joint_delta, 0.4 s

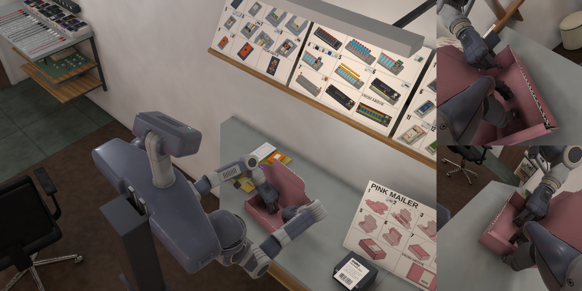R joints -8 32 10 62 31 -91 -88, 509 -83 33, 3 -1 -100, 3 100 -1, 4, tips 16 31 124, 17 55 122, 7 44 57, -10 44 55, -22 42 50. L joints 1 31 -11 60 43 -80 -83, 517 57 17, 6 -2 -100, -7 100 -2, 24, tips 15 -30 123, 23 -69 125, 6 -71 125, -10 -41 64, -21 -40 58. Torso joints 696. Base. Camera -369 -810 1545, 44 59 -68, 78 -63 -5

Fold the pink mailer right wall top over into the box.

R500500500504500499501496t501512497i500500500m500501506r500500500l500500500 L500500501504499499501507t501506502i501499500m500500500r500500500l501500499 T498 B500500500
